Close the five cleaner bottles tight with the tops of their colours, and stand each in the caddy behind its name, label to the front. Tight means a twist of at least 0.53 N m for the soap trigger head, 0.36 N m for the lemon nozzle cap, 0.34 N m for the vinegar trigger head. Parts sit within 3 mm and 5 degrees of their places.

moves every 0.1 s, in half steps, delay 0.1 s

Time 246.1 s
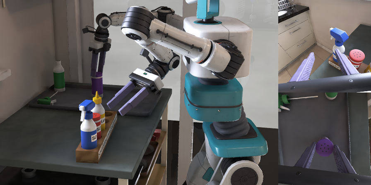C519 R447651759485598508544500590053e530584772 L477634592430553452443499582065e497557568

hold
R501502499
hold
R500498500
R500486497499498499500
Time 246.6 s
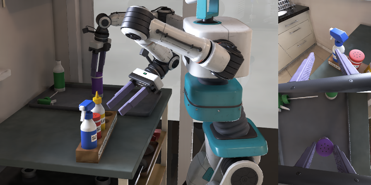C519 R447651759485599507544500590053e530584772 L477634592430553452443499582065e497557568

R500470489501490499500
R505466461506462495500
R510474428509430489500e477484486
R512482410509414486500e468478480
R513486404508408485500
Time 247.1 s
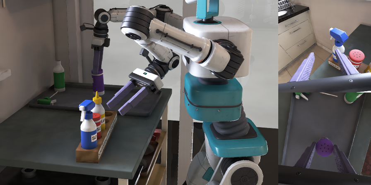C519 R449644745489599507499493600053e526580769 L477634592430553452443499582065e497557568

R514488403506406486500
R514490403503406486500
R514490403503404486500
R514488403502404487500e456482461
R514488403499406487500
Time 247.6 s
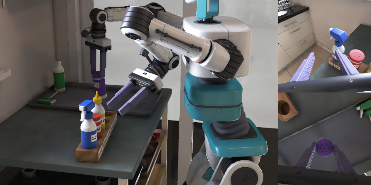C519 R453641718497600505419495559053e514577760 L477634592430553452443499582065e497557568

R514488403499406487500
R513488404498404489500
R511488403495404488500e456492446
R514488403493406487500e457490442
R514488403492406488500e459494437
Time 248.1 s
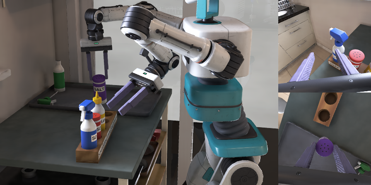C519 R456637691506600503405507471053e501574745 L477634592430553452443499582065e497557568

R513488404491406490500e463502439
R513488404489406491500e465506435
R514488403486406491500e466504428
R515490404486406491500e472504428
R514498411485414492500e476510432
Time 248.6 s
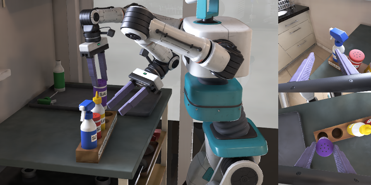C519 R460634664514599502466506406053e491575726 L477634592430553452443499582065e497557568

R510508425486428494500e481514441
R508518458490456495500
R505520485496484498500
hold
R500504500
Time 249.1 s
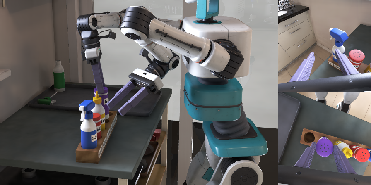C519 R462638653517598500501500400053e489578717 L477634592430553452443499582065e497557568

hold
hold
R500502500
R501506499
R501512499
R500516500
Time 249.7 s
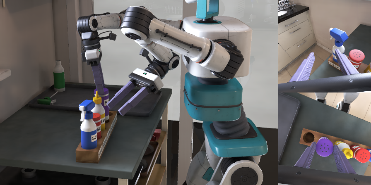C519 R462639653517598500501500400053e488579717 L477634592430553452443499582065e497557568

R500518500
R500516500
R500510500
hold
hold
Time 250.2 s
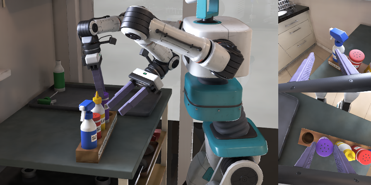C519 R462643653517598500501500400053e488581718 L477634592430553452443499582065e497557568

hold
R500506500
R500514500
R500526500
R500534500
R501530501
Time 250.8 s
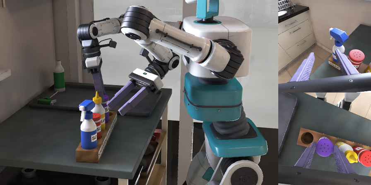C519 R462648653517598500501500400053e488584718 L477634592430553452443499582065e497557568

R499518501500500500515
R500508500
hold
hold
hold
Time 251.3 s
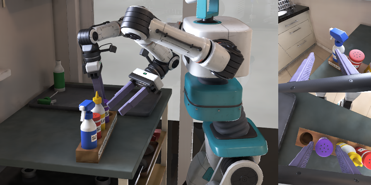C519 R462650653517598500501500400068e488585718 L477634592430553452443499582065e497557568

hold
R500482500e500484497
R498462504501502501505
R488448525504518507500
R477446551507538513500
R461472585510562523500
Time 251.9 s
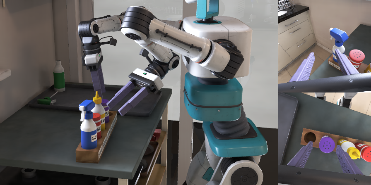C519 R459640659512599501486503401073e490579723 L477634592430553452443499582065e497557568

R449502607511582530500e533482584
R445516618506588533500e540490588
R445514618501588534500e543498583
R445514618496588534500e546506577
R445514618491588535500
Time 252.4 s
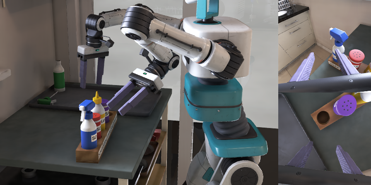C519 R445643690484598506418490444073e501577746 L477634592430553452443499582065e497557568

R445514618486588538500
R445514618481586539500
R448512618477584540500
R447512617471582540500e560522554
R445512618467580541500
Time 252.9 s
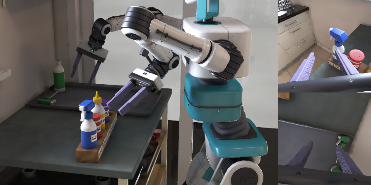C519 R430647723456589512415454525073e517584764 L477634592430553452443499582065e497557568

R445510618463576542500
R448510618457572545500
R448510618453570546500
R447508617448568547500
R447508617444564546500e528518513
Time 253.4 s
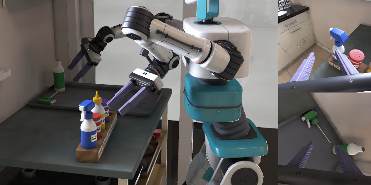C519 R415649756432571518477456587073e531592772 L477634592430553452443499582065e497557568

R450508614443556544500
R454508604446550544500
R467506579457536534500
R478502547472520523500
R488500522487510512500
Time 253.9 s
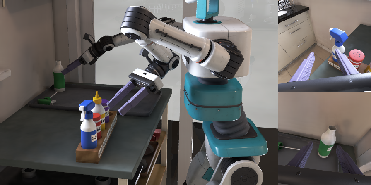C519 R406651780419555520521496598073e533596773 L477634592430553452443499582065e497557568

hold
hold
hold
R493504501
R486510502
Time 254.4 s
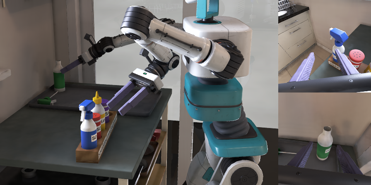C519 R404651782417553520524500597073e533598773 L477634592430553452443499582065e497557568

R476518506
R464524508
R460526510
R463524510
R471518507500502500500
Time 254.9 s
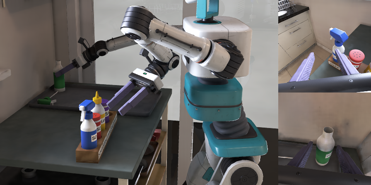C519 R395658784418553520524500597073e523601767 L477634592430553452443499582065e497557568

R483510505
R491504502
hold
hold
R500500500500500500467
hold
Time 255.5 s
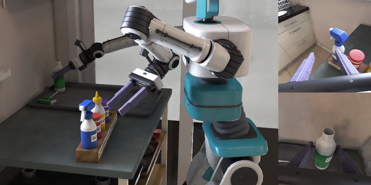C519 R392659785418553521525500597073e520602765 L477634592430553452443499582065e497557568

hold
hold
hold
hold
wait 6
R503482497
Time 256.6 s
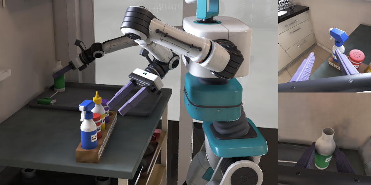C519 R393659785418553521525500597052e520602765 L477634592430553452443499582065e497557568

R510468491500502500500
R534476463500508497500e527484521
R557488437499514496500
R571494421497518497500
R580498413499520499500
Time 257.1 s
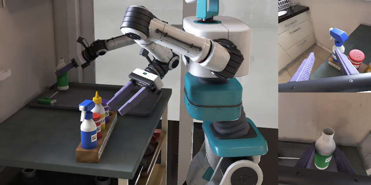C519 R402654774421555527532500595052e528599770 L477634592430553452443499582065e497557569

R583500410500520500500
R585502409499520499500
R583502407500522497500e485506492
R583502407501522499500e467508482
R585502406501522499500
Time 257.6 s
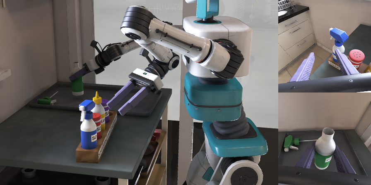C519 R425654749427555541550500587052e528601770 L477634592430553452443499582065e497557568

R585502406500522500500
R586502408501522501500
R585504409504520502500
R565514429503516500500
R542530454501512501500e462532453
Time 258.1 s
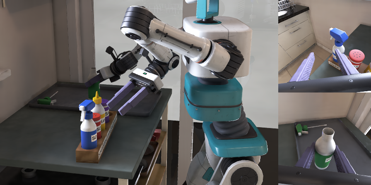C519 R447654724435553555565500576052e513611757 L477634592430553452443499582065e497557568

R521530478
R507520493
R501512499
hold
hold
